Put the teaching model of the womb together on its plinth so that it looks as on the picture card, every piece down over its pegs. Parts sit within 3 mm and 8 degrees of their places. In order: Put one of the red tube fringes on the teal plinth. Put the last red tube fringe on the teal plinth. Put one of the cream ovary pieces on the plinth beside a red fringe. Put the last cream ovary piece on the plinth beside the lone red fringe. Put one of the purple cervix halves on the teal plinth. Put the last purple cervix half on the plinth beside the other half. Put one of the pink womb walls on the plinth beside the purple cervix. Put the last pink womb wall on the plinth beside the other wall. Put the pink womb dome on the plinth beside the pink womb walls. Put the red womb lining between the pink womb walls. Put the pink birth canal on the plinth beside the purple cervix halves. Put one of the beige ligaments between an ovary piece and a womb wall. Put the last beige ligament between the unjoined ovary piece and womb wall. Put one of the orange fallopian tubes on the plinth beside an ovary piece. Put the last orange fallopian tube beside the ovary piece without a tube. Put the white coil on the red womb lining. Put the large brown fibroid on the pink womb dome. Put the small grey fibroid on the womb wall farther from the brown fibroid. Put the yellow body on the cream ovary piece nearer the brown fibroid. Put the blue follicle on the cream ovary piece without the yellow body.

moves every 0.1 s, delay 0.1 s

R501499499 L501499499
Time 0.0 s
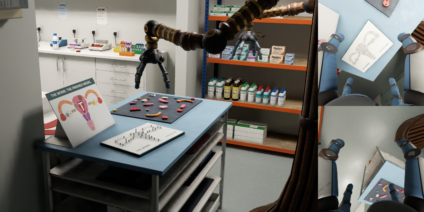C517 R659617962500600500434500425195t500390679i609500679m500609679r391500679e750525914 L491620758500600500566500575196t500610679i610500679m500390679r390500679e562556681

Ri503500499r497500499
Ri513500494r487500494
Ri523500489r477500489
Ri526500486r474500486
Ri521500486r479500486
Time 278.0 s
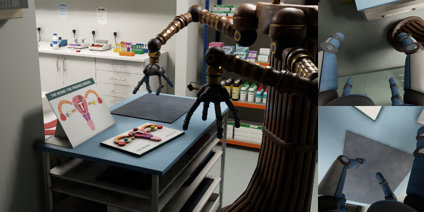C517 R493652836499600499437500577050t500465679i646500658m500535679r354500657e561540904 L556635631500600500484500599196t500610679i610500679m500390679r390500679e647587585

hold
hold
R501499500
hold
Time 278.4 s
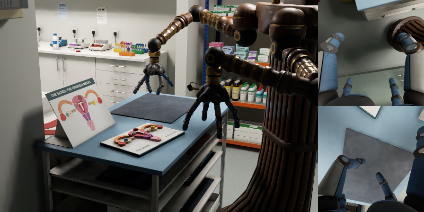C517 R493653837500600500437500577050t500465679i646500658m500535679r354500657e562540904 L555635631500600500484500599196t500610679i610500679m500390679r390500679e647587585

hold
hold
hold
hold
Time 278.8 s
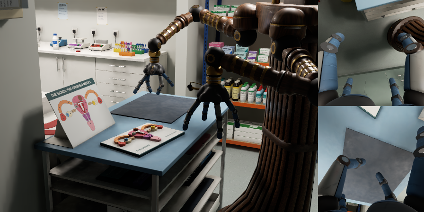C517 R493653837500600500437500577050t500465679i646500658m500535679r354500657e561540904 L555635631500600500484500599196t500610679i610500679m500390679r390500679e647587585

hold
hold
hold
hold
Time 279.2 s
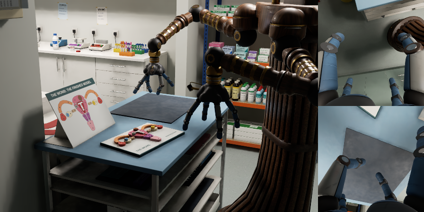C517 R493653837500600500437500577050t500465679i646500658m500535679r354500657e561540904 L555635631500600500484500599196t500610679i610500679m500390679r390500679e647587585

done
